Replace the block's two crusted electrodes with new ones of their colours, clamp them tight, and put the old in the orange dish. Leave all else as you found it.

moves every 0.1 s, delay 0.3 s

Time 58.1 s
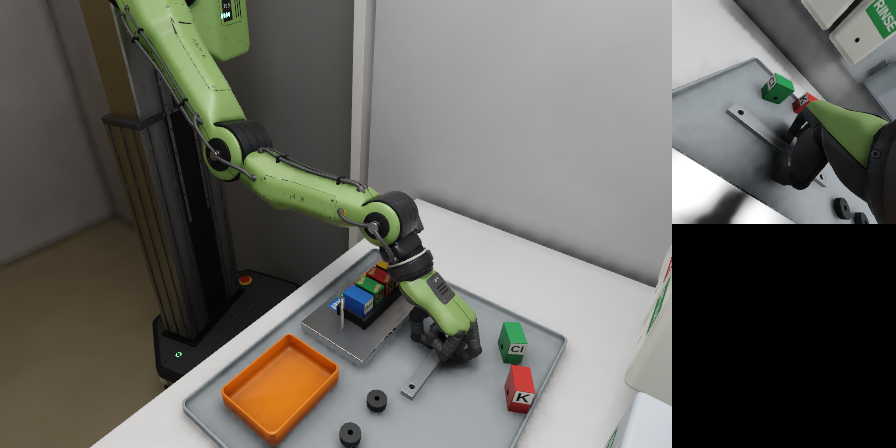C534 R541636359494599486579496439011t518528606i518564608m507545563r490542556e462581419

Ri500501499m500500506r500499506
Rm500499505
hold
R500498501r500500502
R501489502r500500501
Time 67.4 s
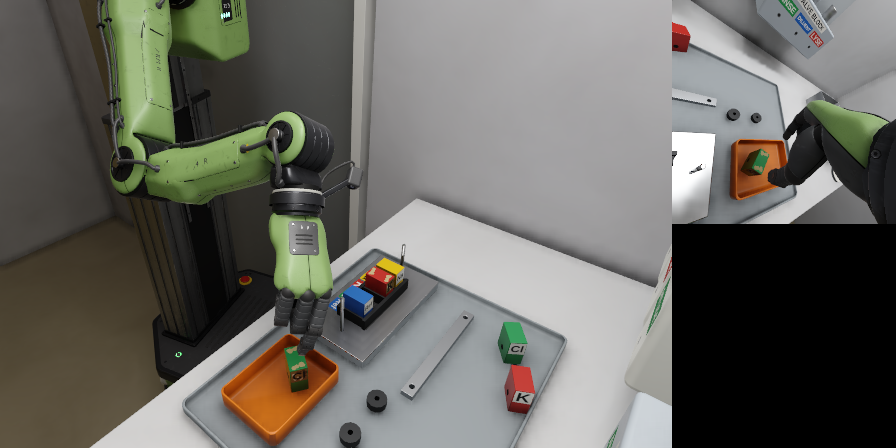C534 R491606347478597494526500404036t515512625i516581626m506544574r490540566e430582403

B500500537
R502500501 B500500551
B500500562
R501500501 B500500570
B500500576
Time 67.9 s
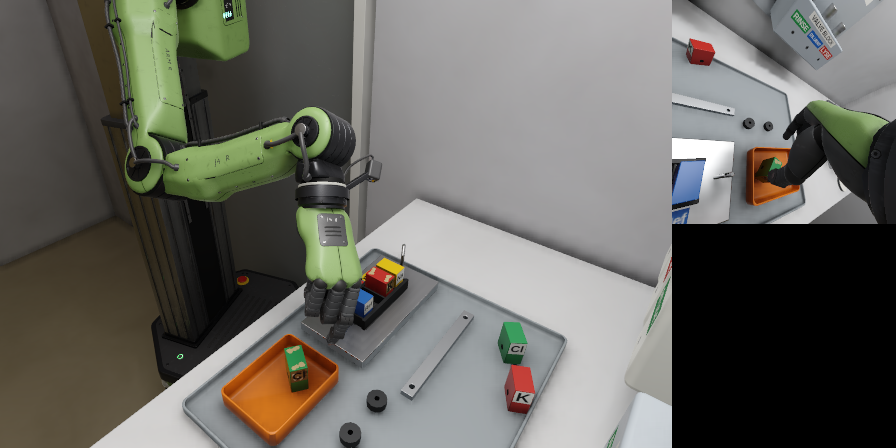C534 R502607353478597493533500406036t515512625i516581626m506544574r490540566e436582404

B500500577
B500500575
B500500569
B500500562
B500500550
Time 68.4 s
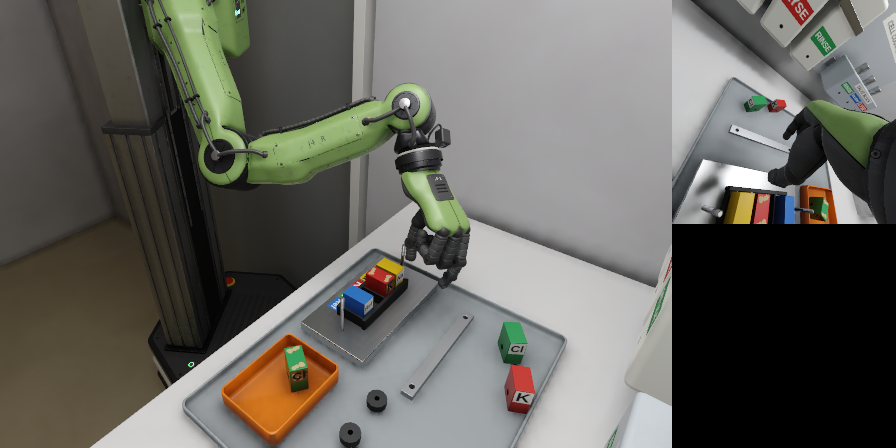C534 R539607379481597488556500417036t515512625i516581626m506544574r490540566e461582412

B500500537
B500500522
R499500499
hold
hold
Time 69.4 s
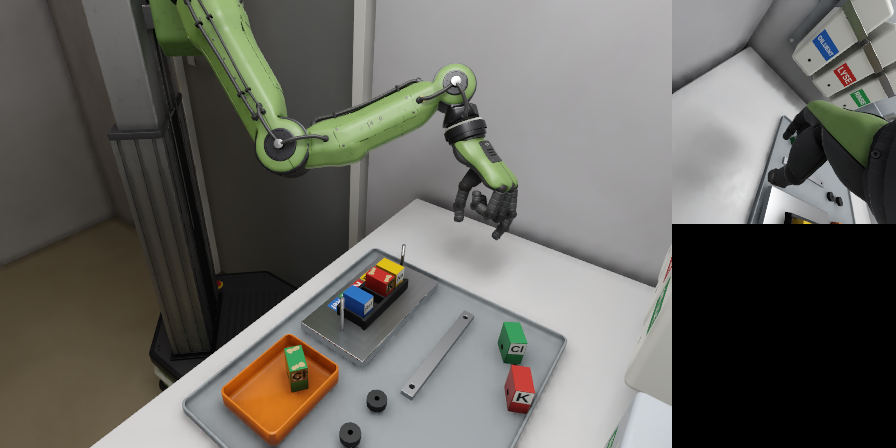C534 R561607405484597484571500430036t515512625i516581626m506544574r490540566e481582423

R500501445496512481500
R503510438500518485500t500499500
R504515440505522489500
R503516448509526492500
R501515457511527493500
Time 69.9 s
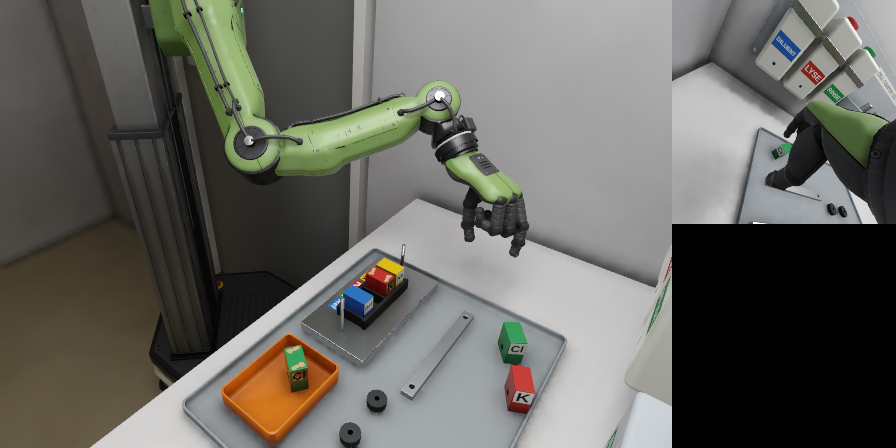C534 R562605386507597476559476423042t515508625i516586626m506544574r490540566e471579413

R501514466513528494500
R500512474514528495500
R500509483512523497500
R499507490510517498500
R498503495505509499500
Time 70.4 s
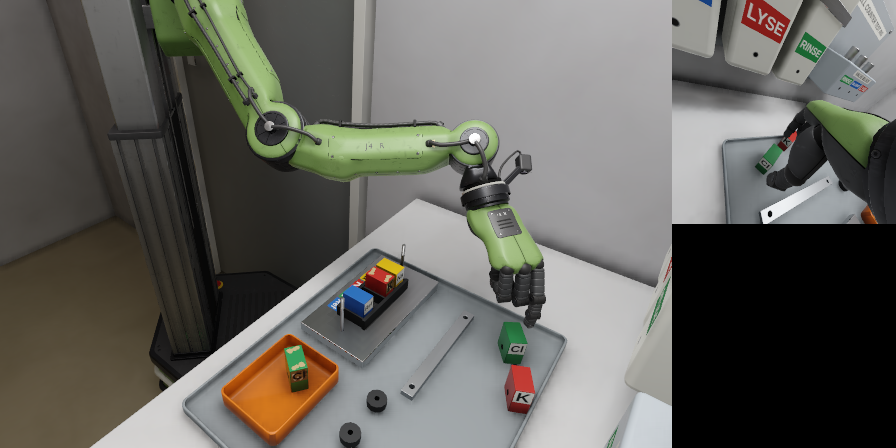C534 R565614364512599490515488402043t515507625i516586626m506544575r490540566e481573412

R498500498502504500500
R499499500
R500499501500500500500
R500501501t500503500i500497500
R501508501499500498500t500511500i500489500
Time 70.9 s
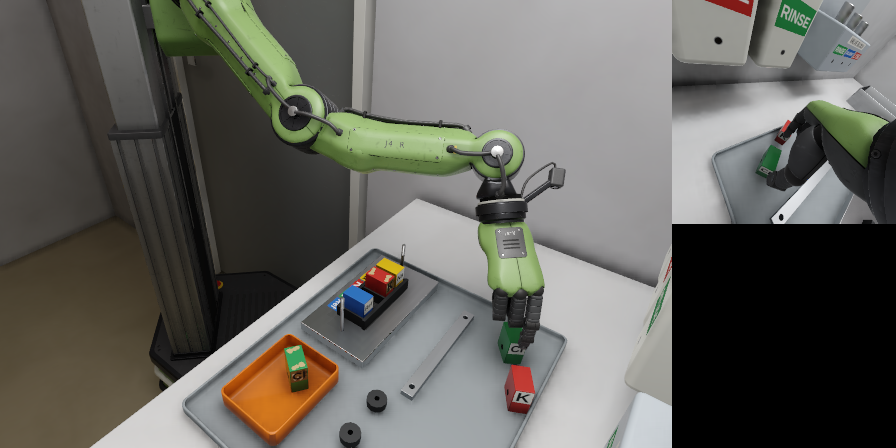C534 R565616360513599499494500400043t515507625i516586626m506544574r490540566e491567415

R502515500499500496500t500511500
R502520500500500495500t500510500i500489500
R502518500500500495500t500509500i500488500
R501512501t500509500i500487500
Rt500499500i500494500
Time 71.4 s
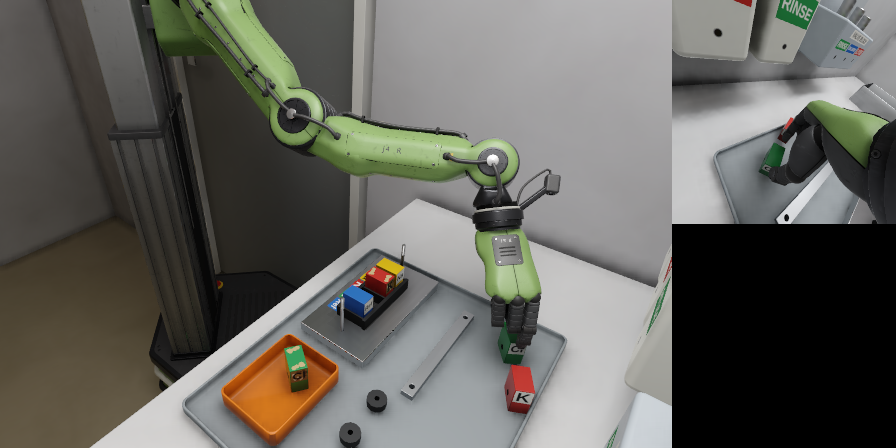C534 R565620360517599499494500400028t515517625i516577626m506544574r490540566e490568416

Rt500503499i500494498m500500499r500500499
Rt501508498i501491497m501500497r500500497
R501501501500499501500
R502501501500491506500t500511498i501489498m500500497r500500497
R503501500500482513500m500500497r500500497
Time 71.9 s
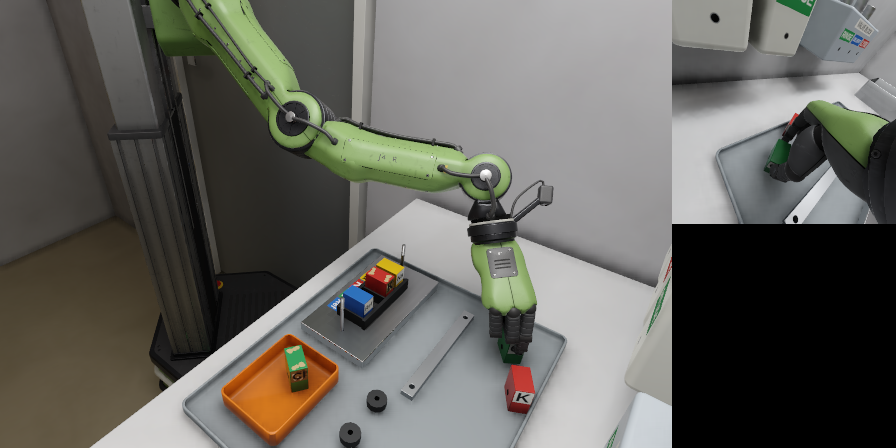C534 R566624360520598499494500400023t515519625i515570626m506544574r490540566e489569416

R503502500498474518500m500500497r500500497
R503502501497469519500t499509499m500500497r500500497
R503502501494467519500
R503502502493467518500m500500497r500501497
R502503502492470515500
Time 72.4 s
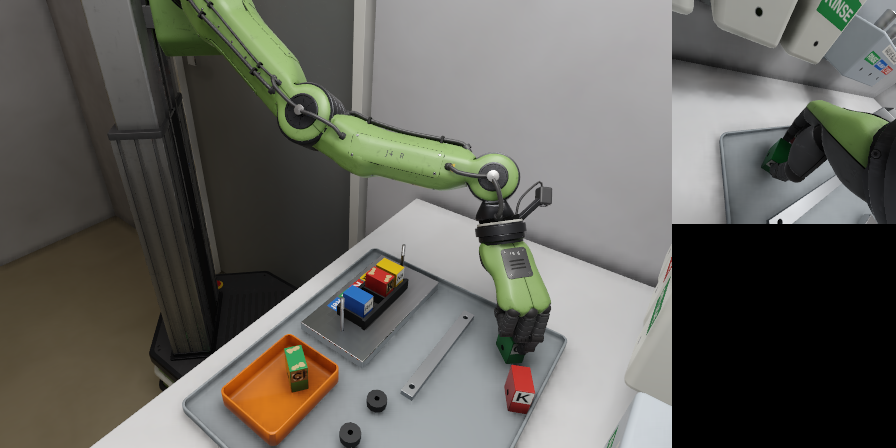C534 R566624360502600500521499402022t516521624i515571626m507544569r490540561e493567417

R502503502492475512500m500500497r500501498
R501502502495485507500
Rm500501498r500501499
hold
hold
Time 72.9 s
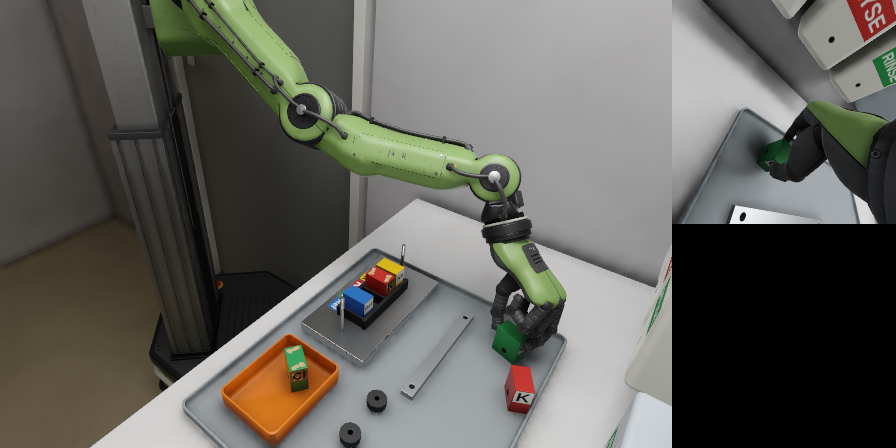C534 R566624360479596481567500426023t516520625i515570626m507544565r490541557e493567418

Rt499517496i502484496
R500499500t500523494i504478493
R500487500499500501500t500524494i504477493r500501500
R500471500498500502500
R500454500497500503500
R500446501497500503500t503522494m500500499
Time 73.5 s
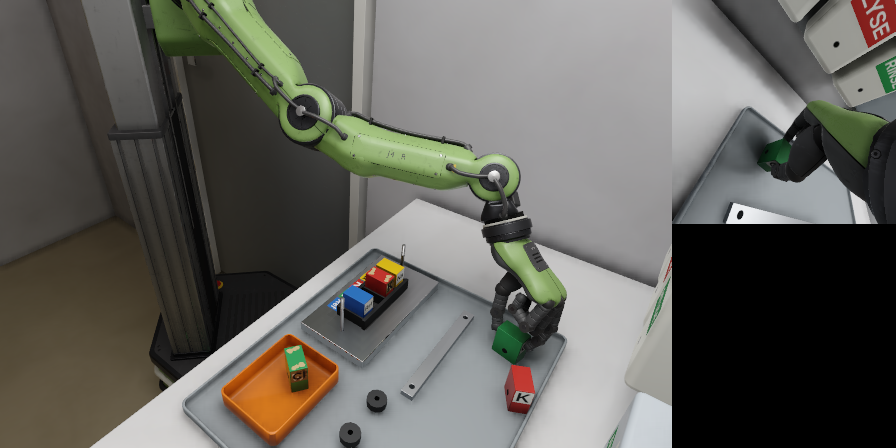C534 R567624361479596481567500426022t514521624i515570626m507545563r490542556e493567418

R500450501498500503500
R500460500
R500478500
hold
hold
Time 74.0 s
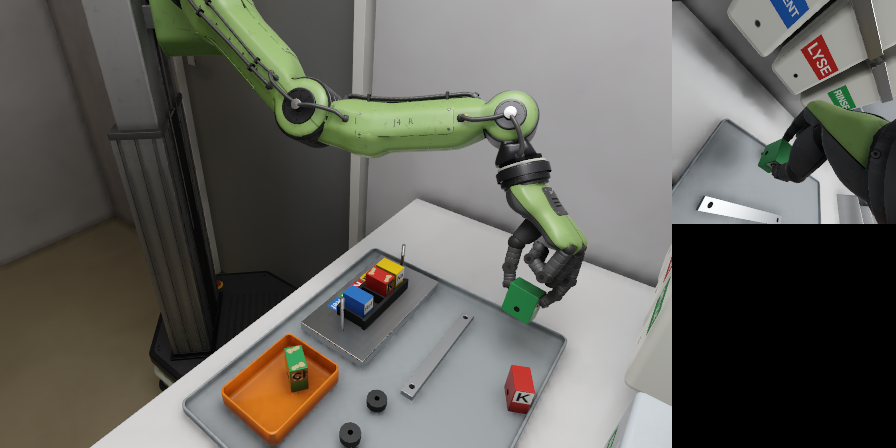C534 R566601360474594477567500426022t513521624i516570626m507545563r490543556e493564415

Rt504523495r500500499
hold
B500500493
B500500479
R499499499500500500500 B500500462
R498499498 B500500448
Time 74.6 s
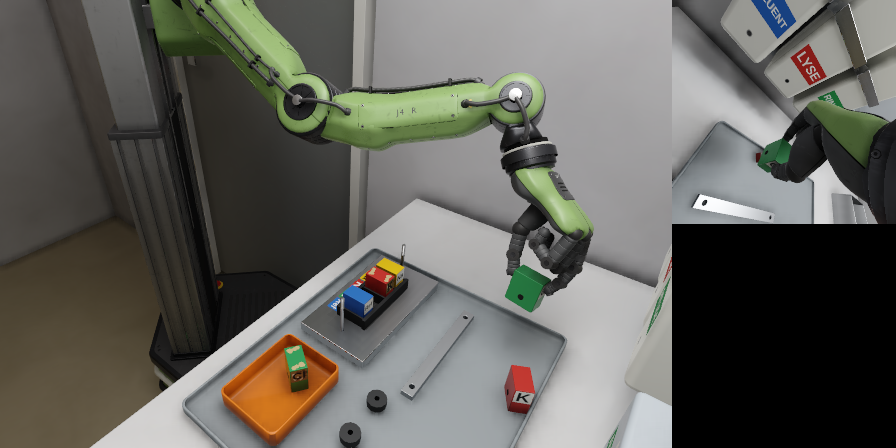C534 R567598360474594477567500426022t514521624i516570626m507545563r490543556e493562414

R498499498 B500500438
B500500430
B500500424
R499500500 B500500423
R499500500500500500500 B500500424
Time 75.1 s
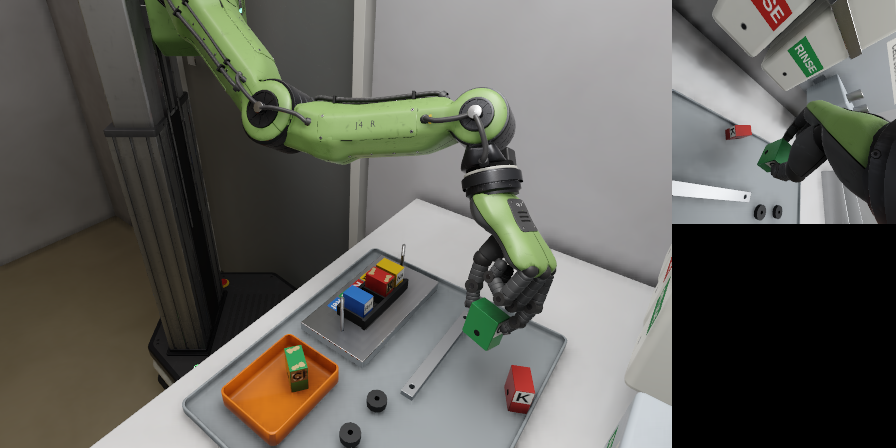C534 R540598338470594481554500416022t515521624i516570626m507545563r490543555e474562401

B500500430
B500500438
R501499501 B500500449
B500500463
R501499501 B500500478
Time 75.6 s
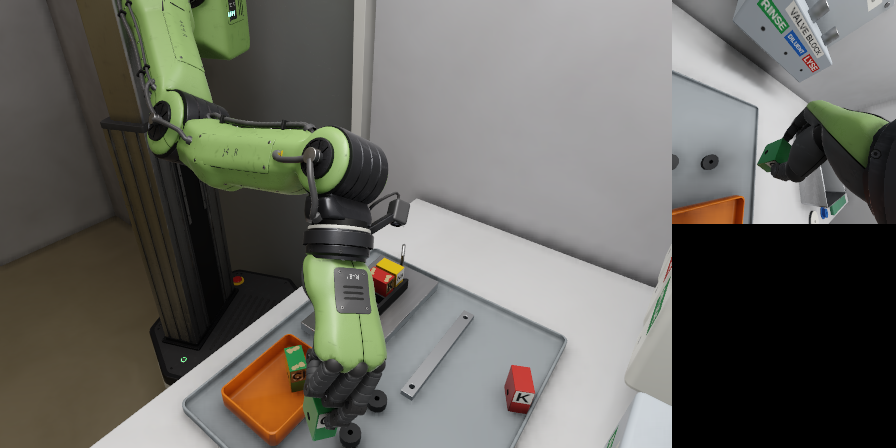C534 R495598314466594489532500405022t515521624i516570626m507545563r490543555e450562392

R502499502
hold
hold
hold
R500500500
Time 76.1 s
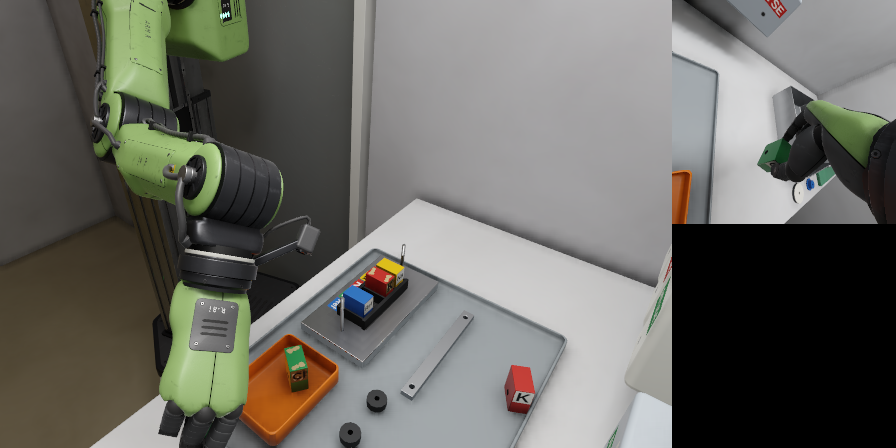C534 R472598306466594493521500402022t515521624i516570626m507545563r490543555e436562389

R500500500t504523494
hold
hold
R507494511500497502500
R515488524499493504500
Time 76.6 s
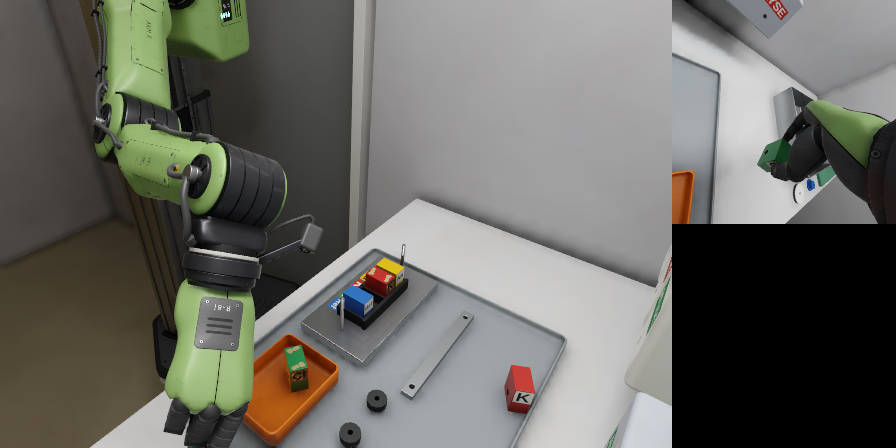C534 R473598307466594493521500402022t515521624i516570626m507545563r490543555e436562389

R526486542499488505500
R532488555499485504500
R536494563500484502500
R536499564502485500500
R537503564503485498500
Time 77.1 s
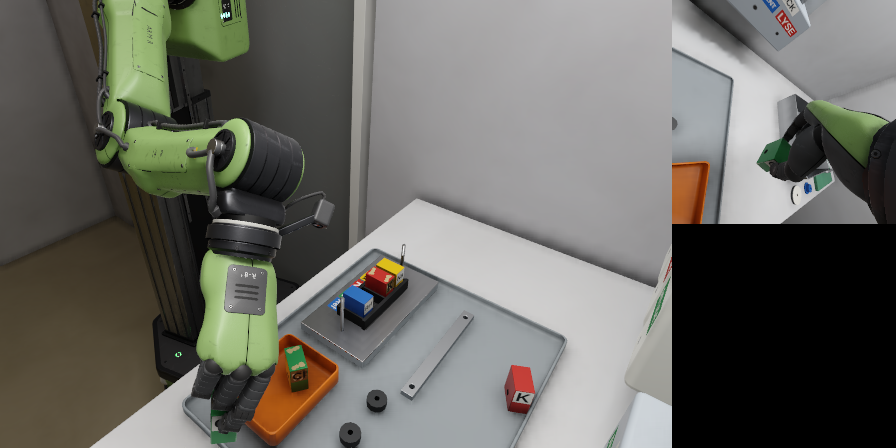C534 R480594318462592487533500406022t516521624i516570626m507545563r490543555e434569393

R537506564504485496500
R537510564505485494500
R537513563506485493500
R536518561506485493500t501523494
R534523557506485493500
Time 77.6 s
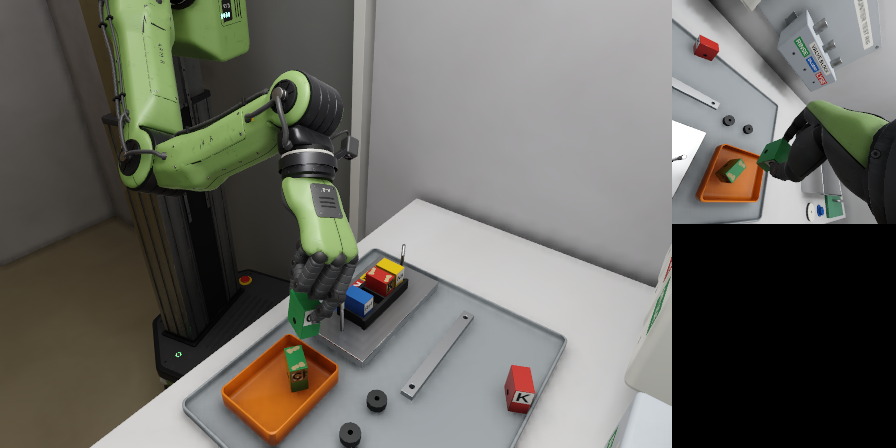C534 R496594347468593480555501417022t516521624i516570626m507545562r490543555e436579402

R526524545505488494500
R518521531503491496500
R510514517502495498500
R505507508501498499500
R503502503
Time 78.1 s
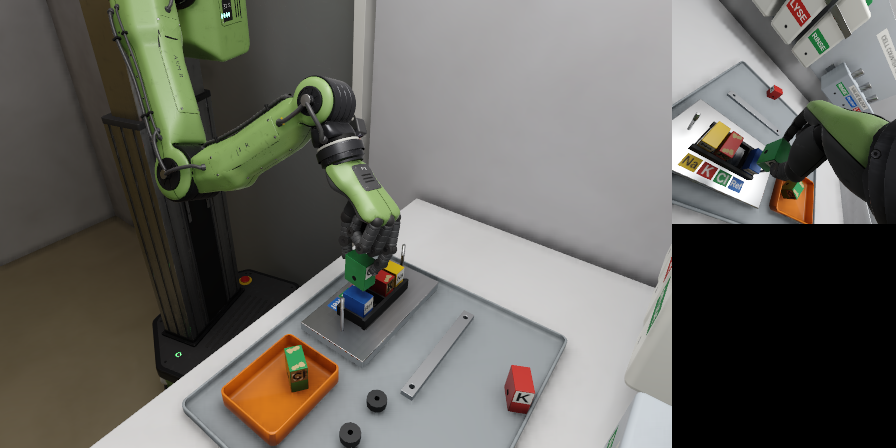C534 R512603376484597483575501434022t516521624i516570626m507545563r490543555e440592419

hold
R501500501500500500500
hold
R500501500
R500507499499497501500
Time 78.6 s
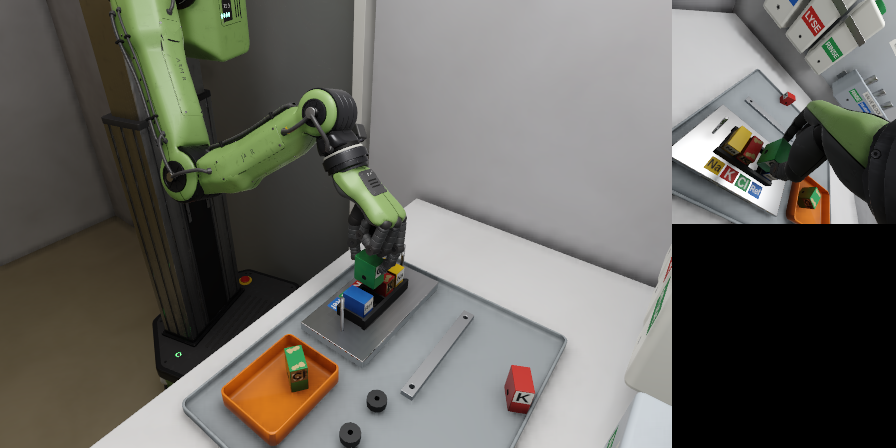C534 R515607381487598484578500437022t516521624i516570626m507545563r490543555e441594423

R500514499497495501500
R501516499498495501500
R500514499499497501500
R500511500
R500509500
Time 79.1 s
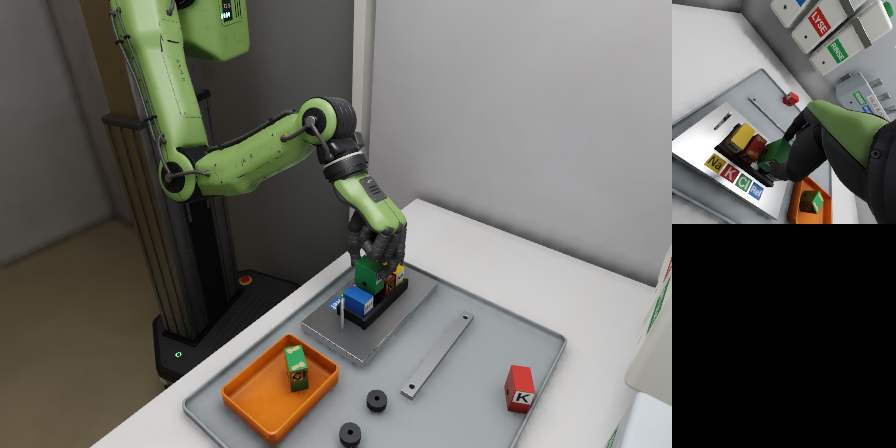C534 R515611380487597481581500441022t516521624i516570626m507545563r490543555e439595423

R500505500500500499500
R500502500
hold
hold
R500508500
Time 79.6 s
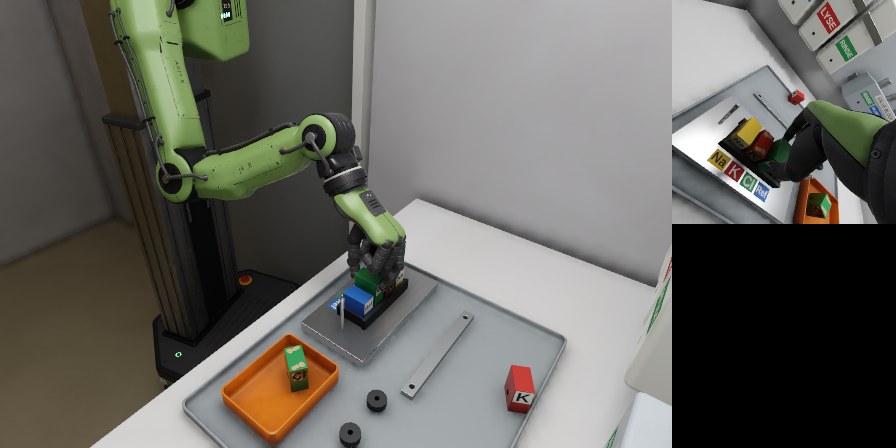C534 R516616380487597481582500442022t516521624i516570626m507545563r490543555e438596425

R500515500
R499513500
hold
R500500501500500500500
hold
hold
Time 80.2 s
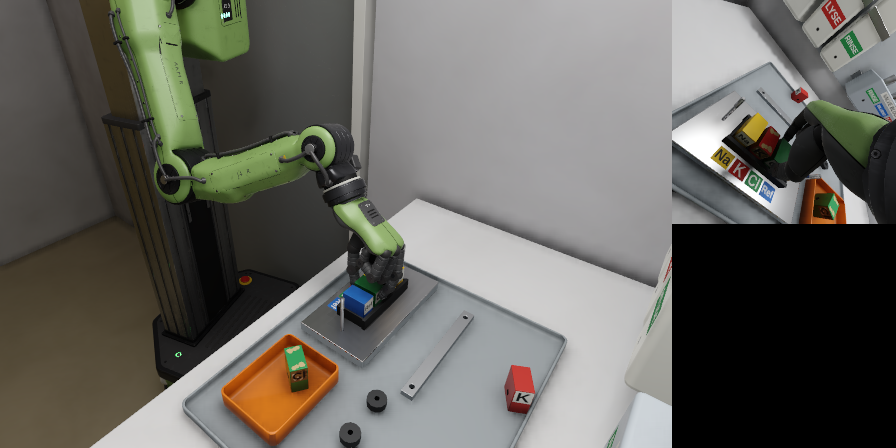C534 R515620380487597481582500443022t516521624i516570626m507545563r490543555e436597426

R500500500t501523494
Rt500512498i501488498
Rt501500500i500499500
Rt500498500i500501500
Rt500497500i500502500
Rt500497500i500503500
Rt500493500i500509500m500499503r500499503
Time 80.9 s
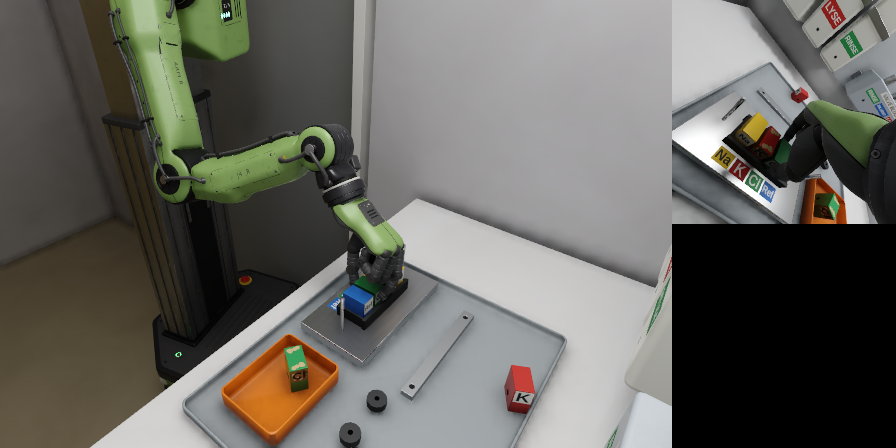C534 R515620380487597481582499443024t516519625i515571626m507545562r490543555e436597426

Rt500489500i500514500m500499507r500498506
Rt500491500m500498507r500497507
Rt500495500m500499507r500498506
Rm500500505r500499505
hold
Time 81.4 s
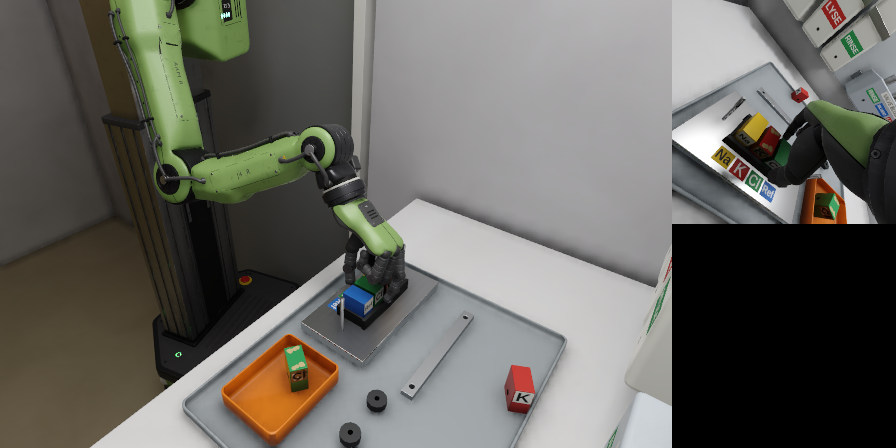C534 R515620380487597481582500443041t515508625i515585626m507544569r490541561e436597426

Rm500501502
R501492502
R503478504500501500500
R508473510503503498500
R513482517507506495500
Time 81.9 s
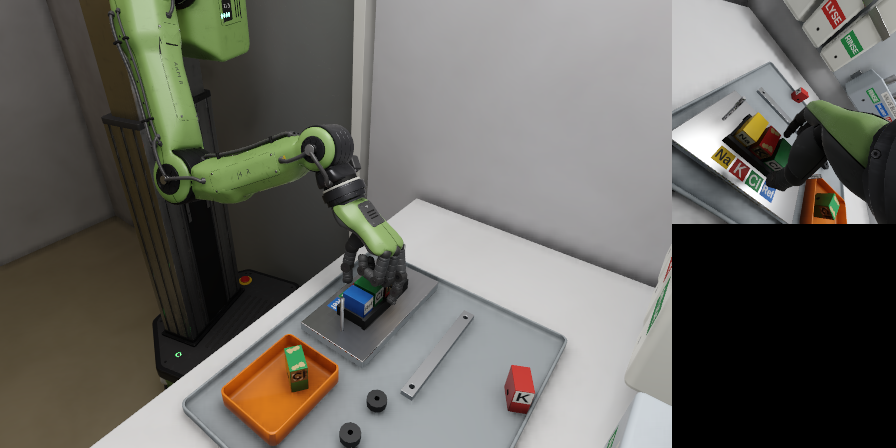C534 R515620380487597481582500443043t516507625i515586626m507544574r490540566e436597426

R513493517507506495500
R507498510504503497500
hold
hold
hold
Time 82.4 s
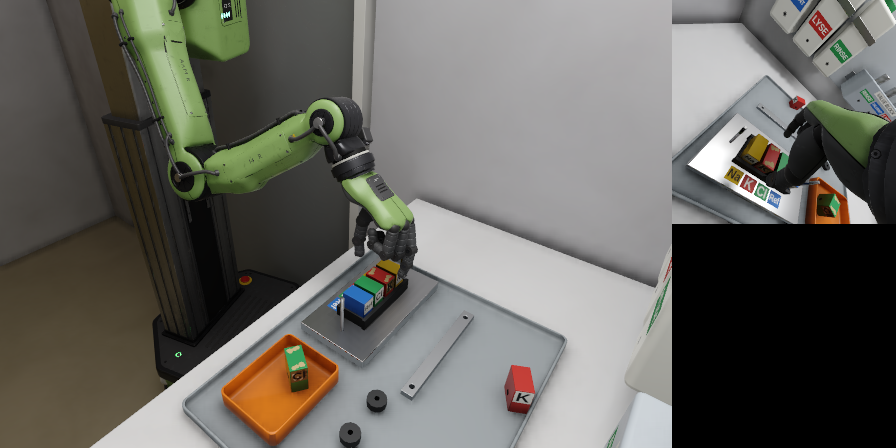C534 R520611386492599490578500437044t516507625i515586626m507544574r490540566e442596427

R500508500t500507500i500494500
R500517499t500510500i500491500
R499521498t500510500i500490500
R499519498500501499500t500509500i500489500
R499512499t500509500i500487500
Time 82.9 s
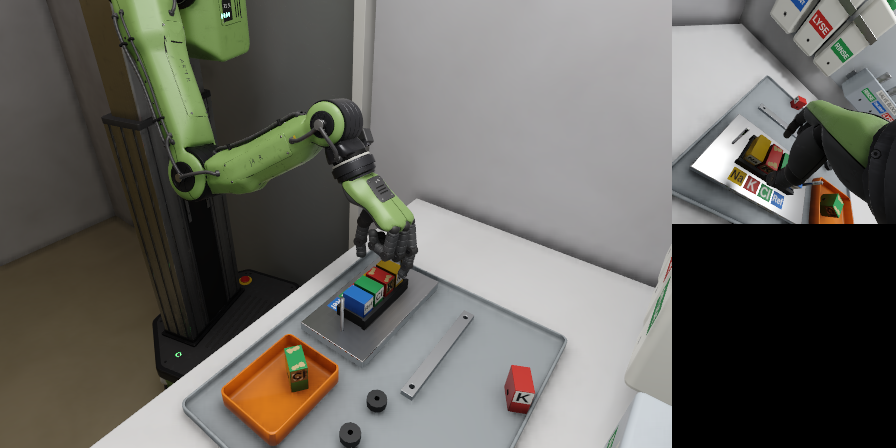C534 R520614387492599490578500437036t516512625i515581626m507544574r490540566e441596428

R499505500500500500500t500509500i500493500
Rt500501499i500494498
Rt500509497i501486496m500500498r500501498
R500499500t501517496i503478494m500500497r500500497
R500490500t501521495i503477493m500500497
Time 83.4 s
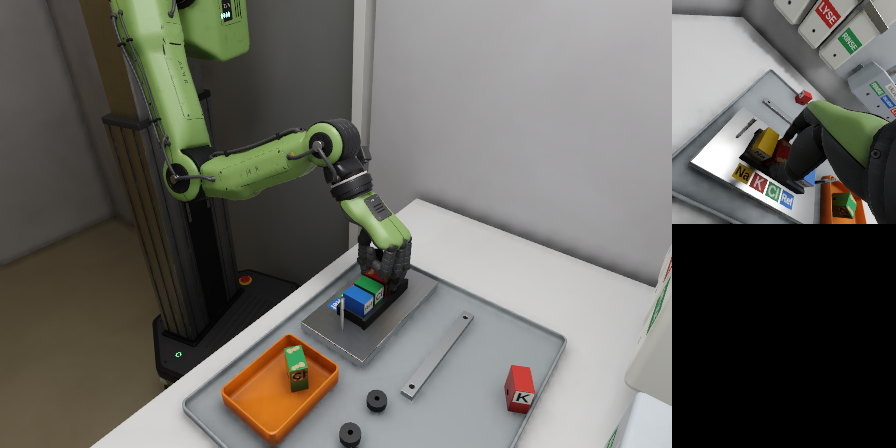C534 R520620386493599490578500437022t515521625i515572627m507544574r490540566e439597429

R500479501i503477493m500500497r500500497
R499466500499501501500t501521495m500500497r500500497
R497455498499503501500m500500497
R492446491499508499500m500500497r500500497
R486443483500515498500
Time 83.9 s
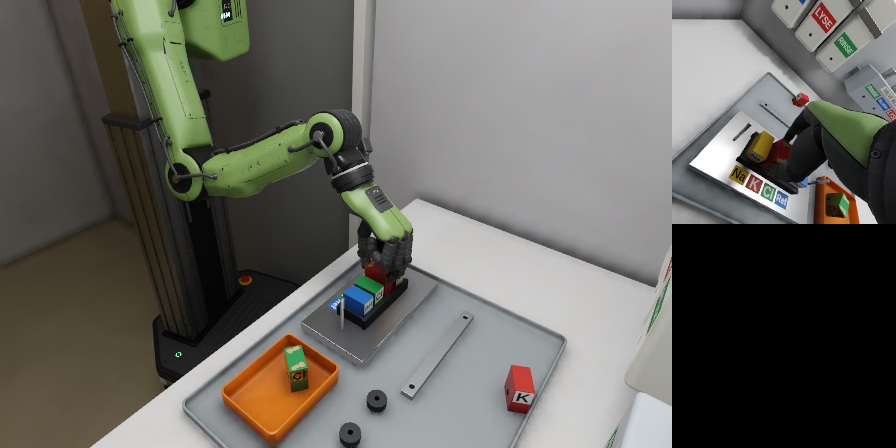C534 R520614386492599490578500437022t515521624i514570625m507544570r490540562e440597428

R476448473500521498500m500500497r500501497
R467459464500525500500
R460474457499527501500m500500497
R457485453498527502500m500501498r500501499
R456499452497527503500
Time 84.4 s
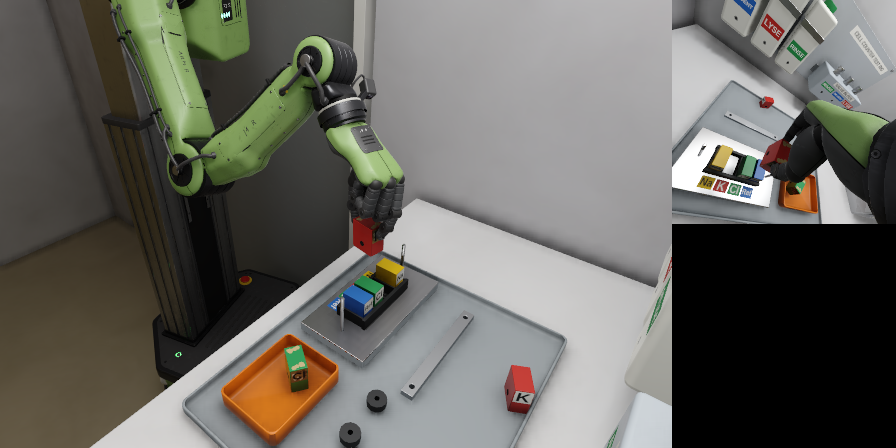C534 R512589378492599491561498420022t515521624i514570625m507544566r490541558e446588417

R456511452497527502500
R460527457498526501500m500500499r499501499
R465540463499524500500
R473551472501521499500
R479555478502518498500
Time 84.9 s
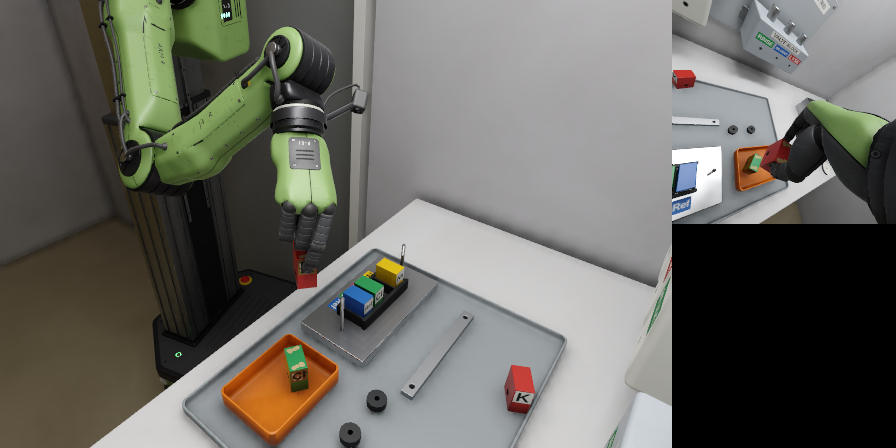C534 R491587354486599494516496401022t515521624i514570625m507545563r490542556e435579401

R486548486502513498500
R491536491501508498500
R495519496501504499500
hold
hold
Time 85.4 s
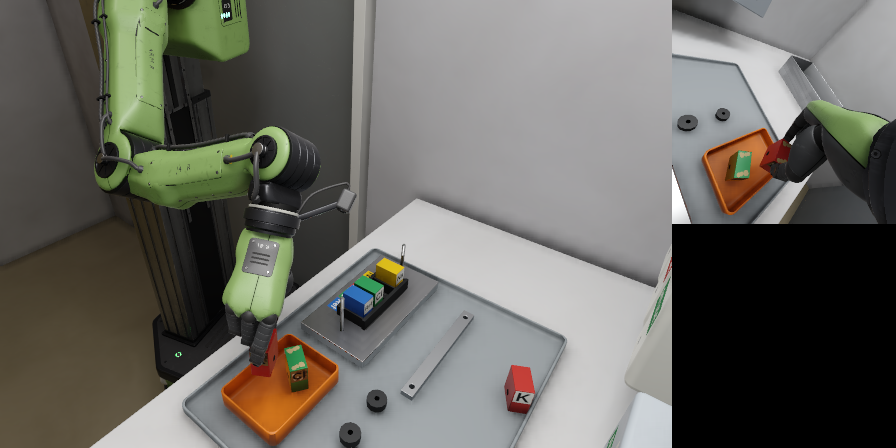C534 R480611342487599501485499401022t515521624i514570625m507545562r489543556e426580401

hold
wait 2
R500510501499498500500
R500519501499496499500
R500523501500495500500
R500519500500495500500
